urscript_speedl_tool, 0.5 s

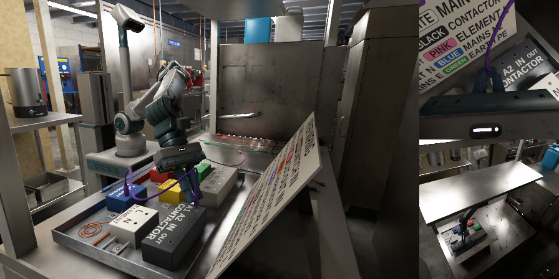R -32 264 456, 38 77 -51, -80 0 -60, 11. Base. Camera 356, 0 28 96, 100 -1 0

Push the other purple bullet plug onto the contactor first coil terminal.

speedl(in_tool([-0.020, 0.001, 0.023, 0.00, 0.00, 0.00]), a=5)
rq_move(255)
set_base([0.000, 0.000, 0.000])
